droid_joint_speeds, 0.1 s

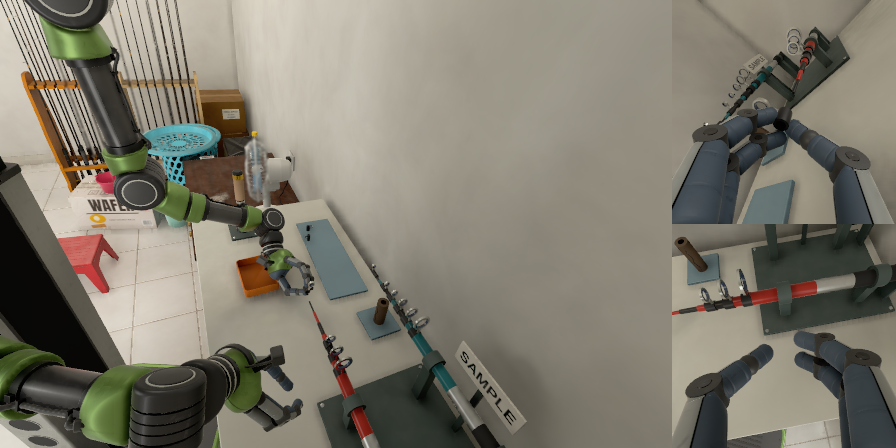R joints 13 -13 116 52 -91 53, 482 -180 177, 61 16 -78, 28 -96 2, 20, tips 0 -19 145, 12 18 146, -12 17 147. L joints 22 -3 68 60 -80 -73, 491 145 78, 68 -73 2, -40 -39 -83, 2, tips 0 10 145, 12 -14 146, -12 -4 144. Torso joints 707. Base. Camera 512 -446 747, 5 79 -61, 100 0 9

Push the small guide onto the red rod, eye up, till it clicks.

[0.00, 0.00, 0.00, 0.00, 0.00, 0.00, 0.84, 0.000, 0.000, 0.000, 0.000, 0.000, 0.000, 0.000, 0.000, 0.000, -0.11, 0.00, 0.01, 0.04, 0.08, 0.05, 1.00, 0.000, 0.031, 0.008, 0.000, -0.027, 0.006, 0.000, -0.027, 0.008, 0.000, 0.000, 0.000, 0.00]
